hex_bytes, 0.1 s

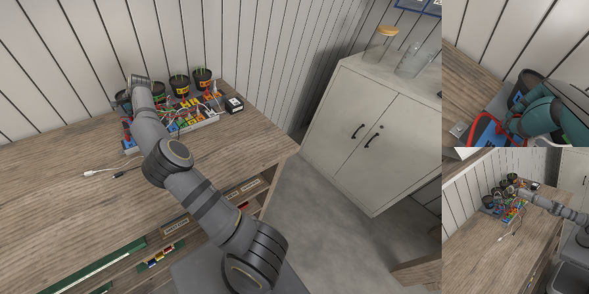R -361 492 613, -26 96 -3, -51 -11 85, 0, tips 14 33 105, 14 47 106, 5 37 55. Base. Head -30 49. Camera 569, 0 75 66, 100 0 0

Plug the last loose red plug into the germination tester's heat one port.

7FD7FF810800800800FFC800800800800800800800800800800800800800800
